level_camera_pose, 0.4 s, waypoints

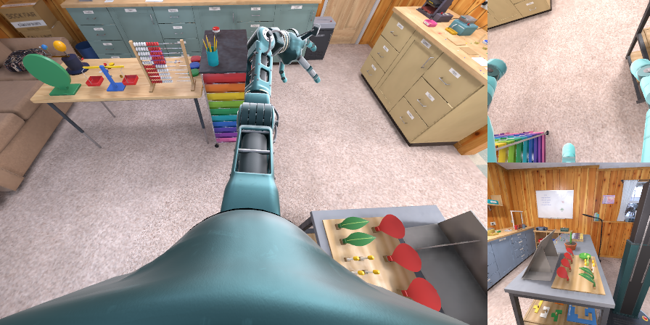R 232 389 663, 66 73 17, -40 54 -74, 148, tips 0 -84 153, 73 42 153, -73 42 153. Base. Camera 819, 0 85 53, 100 0 0
R558597416566573517460554426148t500500500i500500500m500500500 B500500500

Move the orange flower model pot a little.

R558597415566573518460554426148 B504500455
